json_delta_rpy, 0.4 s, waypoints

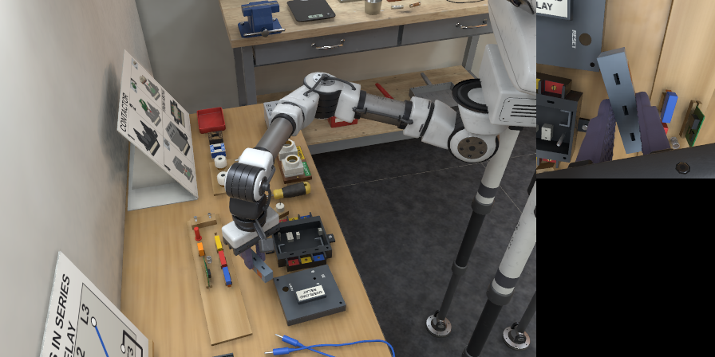R 696 324 97, 0 0 -100, 68 73 0, 21. Base. Camera 498 966 926, 17 -72 -67, -98 -18 -6

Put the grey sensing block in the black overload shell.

{"arm": {"position": {"x": -49.8, "y": -75.8, "z": -0.1}, "rotation": {"roll": 0.1, "pitch": 0.1, "yaw": 38.9}, "grip": 0.00}, "base": {"forward": -0.2, "left": 0.0, "turn_left": 0.0}}
